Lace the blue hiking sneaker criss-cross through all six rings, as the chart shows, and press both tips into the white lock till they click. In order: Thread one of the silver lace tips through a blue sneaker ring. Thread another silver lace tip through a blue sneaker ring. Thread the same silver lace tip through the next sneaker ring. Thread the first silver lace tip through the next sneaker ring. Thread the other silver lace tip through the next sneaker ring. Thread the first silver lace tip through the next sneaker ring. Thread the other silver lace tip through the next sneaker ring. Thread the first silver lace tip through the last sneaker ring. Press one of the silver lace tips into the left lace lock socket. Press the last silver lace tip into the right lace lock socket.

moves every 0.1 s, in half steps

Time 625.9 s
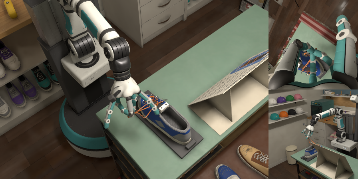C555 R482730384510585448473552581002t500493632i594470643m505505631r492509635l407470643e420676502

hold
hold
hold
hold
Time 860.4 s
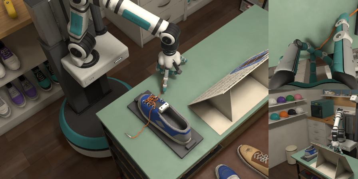C555 R523773465500600500417500555003t500492633i598469641m506507633r493508633l398467639e434678503

hold
hold
hold
R498486496498508496500
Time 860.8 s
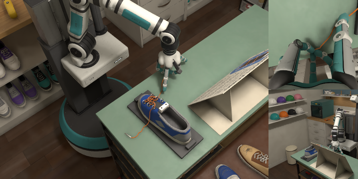C555 R523772465500600500417500556003t500492633i598469642m506507633r493508633l398467639e434678503

R496468492494518492500
R493446488489530489500
R495428484487542483500
R495418482487546479500
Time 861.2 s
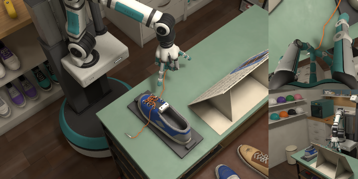C555 R523759462510599490435514575003t500492633i597469642m506507633r493508633l398467639e426677507

R495416480487548479500
R495416478489552477500
R493418476493558474500
R488422471498568470500
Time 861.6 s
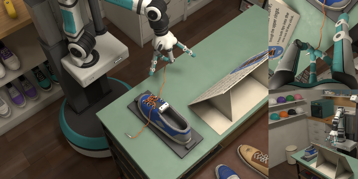C555 R522741456521595477476528593003t500492633i597469642m506507633r493508633l398467639e416676511

R486426465504576468500
R484428463508580466500
R482430463512582465500
R482430463514582461500
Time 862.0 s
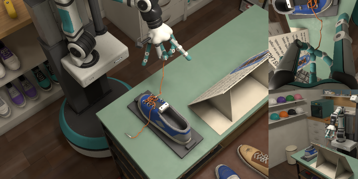C555 R519727449528591469533521592003t500492633i597469642m506507633r493508633l398467639e411676514

R482432461514580459500
R484432459518580459500
R486438457520580457500
R488450453522578457500
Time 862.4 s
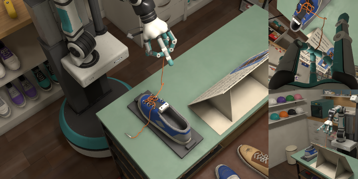C555 R516711438536585460586487549003t500492633i598469642m506507633r493508633l398467639e408676515

R489460450524576457500
R491466448526574457500
R491468448526570457500
R491470448528570457500
